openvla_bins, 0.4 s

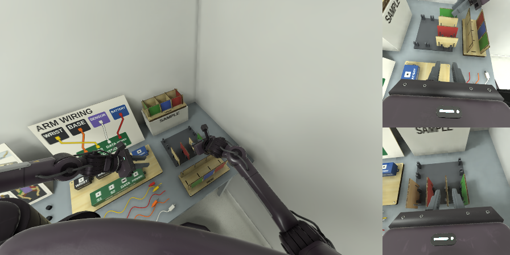R 29 83 755, -38 1 92, 84 -42 35, 29. L -214 156 647, 61 15 78, 54 65 -54, 29. Base. Head 11 50. Camera 749, 0 -64 -77

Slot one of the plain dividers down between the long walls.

120 134 155 128 128 128 67 128 128 128 128 128 128 67 128 128 128 128 128
